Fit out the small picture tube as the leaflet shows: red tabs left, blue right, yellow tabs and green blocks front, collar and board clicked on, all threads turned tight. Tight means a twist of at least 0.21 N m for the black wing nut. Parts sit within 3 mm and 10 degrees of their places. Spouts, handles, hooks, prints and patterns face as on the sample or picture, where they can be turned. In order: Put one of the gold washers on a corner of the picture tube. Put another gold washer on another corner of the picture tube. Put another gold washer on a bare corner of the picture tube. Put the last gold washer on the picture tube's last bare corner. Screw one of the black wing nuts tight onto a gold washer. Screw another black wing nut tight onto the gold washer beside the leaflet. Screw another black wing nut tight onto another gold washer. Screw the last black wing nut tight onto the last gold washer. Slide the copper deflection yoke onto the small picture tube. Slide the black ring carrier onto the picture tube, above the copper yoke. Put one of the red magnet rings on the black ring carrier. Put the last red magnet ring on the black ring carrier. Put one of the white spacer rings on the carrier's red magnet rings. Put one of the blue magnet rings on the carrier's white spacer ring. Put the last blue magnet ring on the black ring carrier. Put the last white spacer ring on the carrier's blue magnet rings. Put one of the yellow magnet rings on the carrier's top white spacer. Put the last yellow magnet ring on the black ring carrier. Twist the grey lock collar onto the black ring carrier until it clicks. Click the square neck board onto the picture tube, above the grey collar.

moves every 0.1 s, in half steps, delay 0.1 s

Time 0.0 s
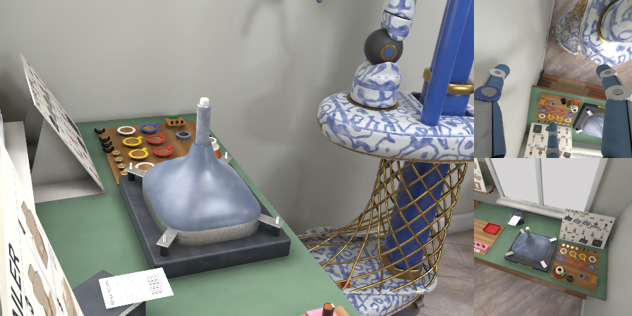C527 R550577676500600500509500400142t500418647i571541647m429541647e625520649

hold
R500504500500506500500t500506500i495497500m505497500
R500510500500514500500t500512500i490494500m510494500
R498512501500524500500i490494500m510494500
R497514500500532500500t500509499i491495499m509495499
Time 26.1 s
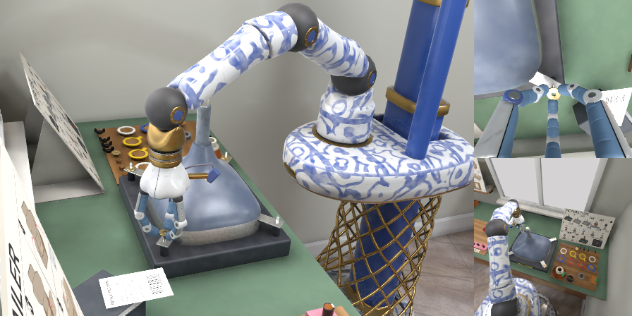C527 R477654468500600500472500404019t500484647i515509646m485509646e533565520

R502504499
R501500502
R500500503
R497500503
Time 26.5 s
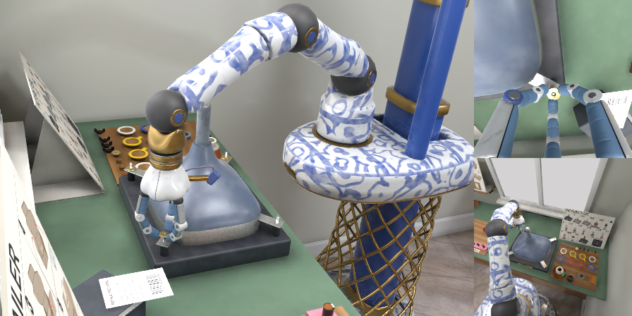C527 R477654468500600500472500404019t500484647i515509646m485509646e533565520

R497502500
R497500497
R500500497i495497498m504499499
R502502499t500504498m503499499
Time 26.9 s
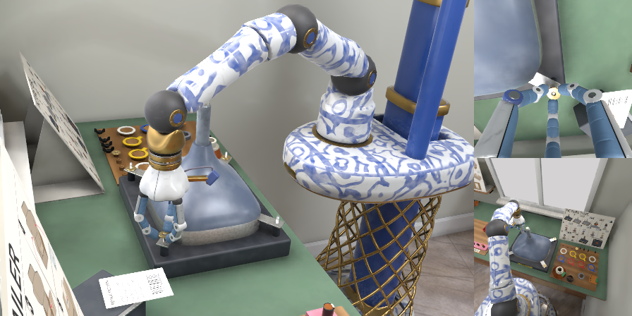C527 R477655468500600500471500404019t500483647i516509646m485509646e533566520

R500502500
R498502501
Ri494497498
hold
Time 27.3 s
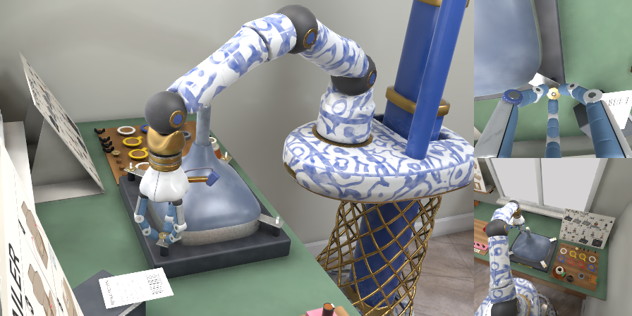C527 R477655468500600500472500404019t500484647i516509646m485509647e533566520

hold
R500504500
R500510500t500503499i496498498m503499499
Rt500501500i499499500m501500500
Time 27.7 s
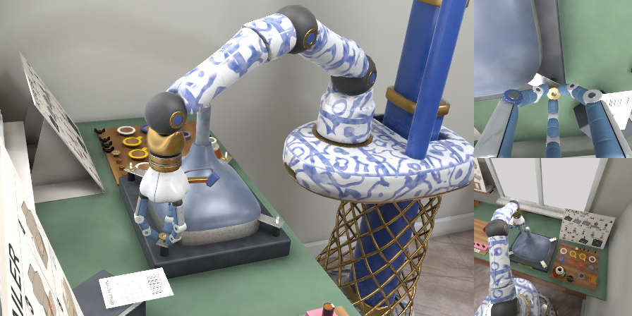C527 R477656468500600500472500404019t500484647i516509647m485509647e533566520

R500502500500498500500t500499500i501500500m499500500
Rt500499500i501501500m499501500
Rt500498500i502501500m498501500
Rt500497500i502501500m498501500
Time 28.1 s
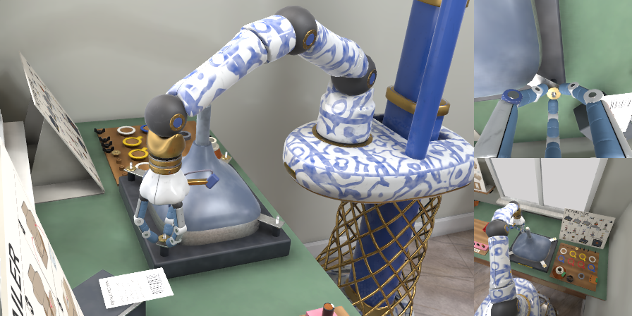C527 R477657468500600500472500404022t500482647i517510647m483510647e533566519

R501496502t500494500i504503500m495503500
R501482502i503502500m496502500
R498464504t500499500i500500499m499500500
R488452520t500499500i501500500m499500500
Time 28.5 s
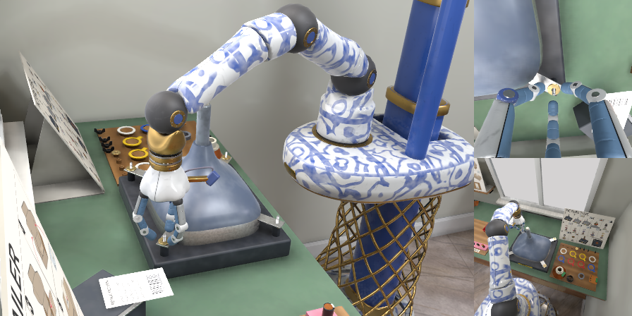C527 R477653469500600500472500404031t500476647i520512647m480512647e533564520

R476446540e502468522
R463452566t500499499
R454462586
R450474600
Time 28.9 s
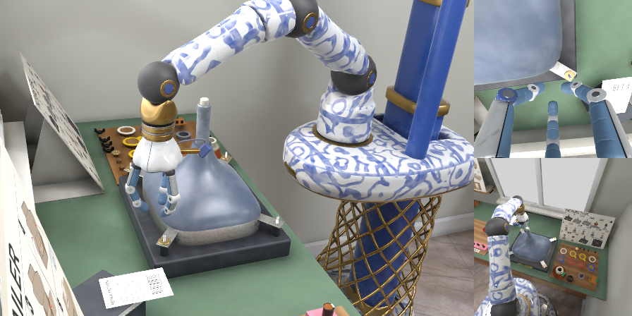C527 R470643482500600500472499404032t500476647i521512647m479512647e532557527

R451482601
R451492601
R452500603
R453504605
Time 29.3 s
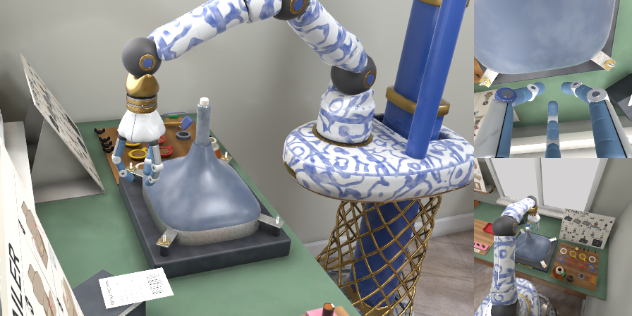C527 R459641503500600499472500404032t500476646i521512647m479512647e527552538

R455508606
R455514603
R456518605e475506536
R458520604501502502500
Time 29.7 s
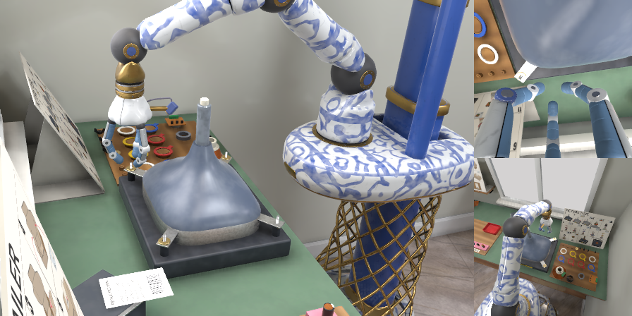C527 R450644526500600500472500404032t500476646i521512647m479512647e522552547

R461524601
R460528604
R463530604500500500500
R465534603
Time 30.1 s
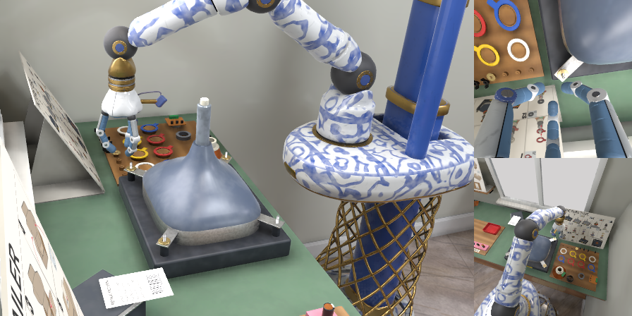C527 R441650548500600500472500404032t500476646i521512647m479512647e515556556

R466536602
R466540602
R470544599
R471548595
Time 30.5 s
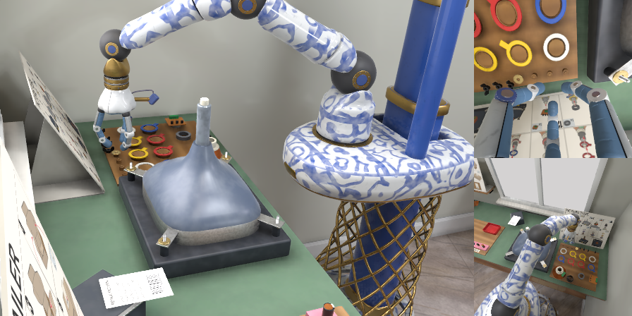C527 R434658570500600500472500404032t500476646i521512647m479512647e508563567

R474550588
R482546566
R491536540
R495518517
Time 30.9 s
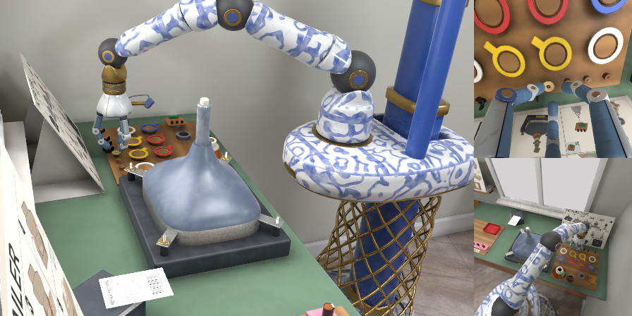C527 R430668584500600500472500404032t500476646i521512647m479512647e503572575

R498506504
hold
hold
R502510499
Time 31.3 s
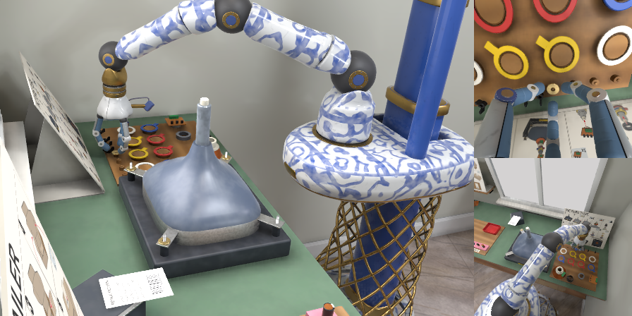C527 R430669585500600500472500404032t500476646i521512647m479512647e503572575

R502520499t500502501i497498500m503498500
R500520500t500504501i495497500m505497500
R500512500t500505500m505497500
R500506500t500506500i495497500m505497500
